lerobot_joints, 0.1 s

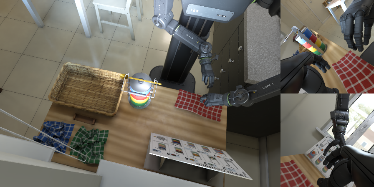R joints -16 3 -66 92 -88 -51 86, 270 133 140, 56 17 -81, 78 22 59, 29, tips 13 18 105, 20 61 105, 6 60 105, -8 34 55, -18 33 50. L joints 90 37 -145 100 -19 17 73, 385 138 152, 0 -3 -100, 14 99 -3, 46, tips 13 -10 104, 20 -68 105, 5 -68 105, -8 -34 56, -18 -33 50. Torso joints 860. Base. Camera 842 -171 1069, -42 -5 -91, -22 97 4
{"right_j1.pos": -16.3, "right_j2.pos": 2.5, "right_j3.pos": -66.3, "right_j4.pos": 91.6, "right_j5.pos": -87.7, "right_j6.pos": -50.8, "right_j7.pos": 85.6, "right_grip.pos": 37, "right_thumb_x.pos": 12.6, "right_thumb_y.pos": 18.3, "right_thumb_z.pos": 104.5, "right_index_x.pos": 19.9, "right_index_y.pos": 60.6, "right_index_z.pos": 105.4, "right_middle_x.pos": 5.7, "right_middle_y.pos": 60.2, "right_middle_z.pos": 105.1, "right_ring_x.pos": -8.3, "right_ring_y.pos": 34.0, "right_ring_z.pos": 55.1, "right_little_x.pos": -17.8, "right_little_y.pos": 33.0, "right_little_z.pos": 50.5, "left_j1.pos": 89.8, "left_j2.pos": 37.2, "left_j3.pos": -144.5, "left_j4.pos": 99.7, "left_j5.pos": -19.2, "left_j6.pos": 17.5, "left_j7.pos": 72.5, "left_grip.pos": 57, "left_thumb_x.pos": 12.7, "left_thumb_y.pos": -10.0, "left_thumb_z.pos": 104.3, "left_index_x.pos": 19.7, "left_index_y.pos": -68.3, "left_index_z.pos": 105.3, "left_middle_x.pos": 5.3, "left_middle_y.pos": -68.5, "left_middle_z.pos": 105.4, "left_ring_x.pos": -8.1, "left_ring_y.pos": -33.8, "left_ring_z.pos": 55.5, "left_little_x.pos": -17.9, "left_little_y.pos": -32.8, "left_little_z.pos": 50.0, "t1.pos": 859.7, "forward.pos": 0.0, "left.pos": 0.0, "turn_left.pos": 0.0}

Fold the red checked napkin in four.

{"right_j1.pos": -15.9, "right_j2.pos": 2.6, "right_j3.pos": -66.6, "right_j4.pos": 91.5, "right_j5.pos": -87.3, "right_j6.pos": -51.1, "right_j7.pos": 85.7, "right_grip.pos": 37, "right_thumb_x.pos": 12.7, "right_thumb_y.pos": 18.4, "right_thumb_z.pos": 104.6, "right_index_x.pos": 19.9, "right_index_y.pos": 59.8, "right_index_z.pos": 105.3, "right_middle_x.pos": 5.7, "right_middle_y.pos": 60.3, "right_middle_z.pos": 105.1, "right_ring_x.pos": -8.3, "right_ring_y.pos": 34.0, "right_ring_z.pos": 54.6, "right_little_x.pos": -17.6, "right_little_y.pos": 33.1, "right_little_z.pos": 50.5, "left_j1.pos": 89.6, "left_j2.pos": 37.2, "left_j3.pos": -144.4, "left_j4.pos": 99.5, "left_j5.pos": -19.1, "left_j6.pos": 17.5, "left_j7.pos": 72.4, "left_grip.pos": 57, "left_thumb_x.pos": 12.8, "left_thumb_y.pos": -9.8, "left_thumb_z.pos": 104.3, "left_index_x.pos": 19.7, "left_index_y.pos": -68.2, "left_index_z.pos": 105.4, "left_middle_x.pos": 5.3, "left_middle_y.pos": -68.4, "left_middle_z.pos": 105.4, "left_ring_x.pos": -8.1, "left_ring_y.pos": -33.8, "left_ring_z.pos": 54.9, "left_little_x.pos": -17.7, "left_little_y.pos": -32.9, "left_little_z.pos": 50.0, "t1.pos": 851.6, "forward.pos": 0.0, "left.pos": 0.0, "turn_left.pos": 0.0}
